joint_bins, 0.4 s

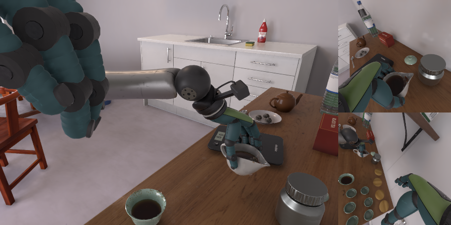R joints 75 15 -49 92 50 -96 33, 595 0 361, 0 0 -100, 91 42 0, 96, tips 15 -12 123, 21 106 124, 4 106 125, -13 107 122, -28 104 102. L joints 49 24 -23 54 11 -63 67, 762 391 93, 27 -22 -94, -59 -81 2, 66, tips 16 -7 124, 21 -88 125, 4 -89 125, -13 -84 122, -28 -84 109. Camera 733 -75 408, -29 86 -42, 95 32 0

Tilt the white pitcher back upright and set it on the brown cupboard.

128 128 128 128 128 128 128 255 128 128 128 128 128 128 128 128 128 128 128 128 128 128 128 130 120 127 98 120 152 133 137 128 128 128 128 128 128 128 128 128 128 128 128 128 128 128
